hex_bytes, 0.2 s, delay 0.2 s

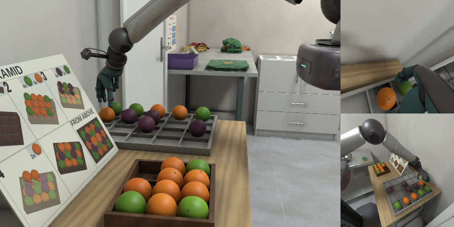R -214 279 1162, 0 100 0, -50 1 87, 65, tips 15 7 125, 24 86 125, 6 87 126, -10 40 66, -22 39 60. Base. Camera 1205, 0 27 96, 100 -1 0

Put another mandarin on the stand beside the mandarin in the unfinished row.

8048028748008008006967FF81C8008007E58008007DF800800800800800800800800800800
